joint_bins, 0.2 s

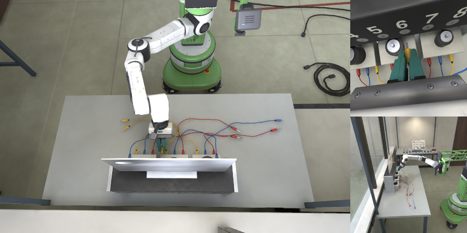R joints 57 98 -80 70 -95 68 16, 994 -183 225, 57 -1 -82, -2 -100 1, 10. Torso joints 295. Base. Camera 1250 -87 1181, -39 -4 -92, 0 100 -4

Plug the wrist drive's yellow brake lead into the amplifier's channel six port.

123 126 128 120 129 127 122 0 128 128 128 128
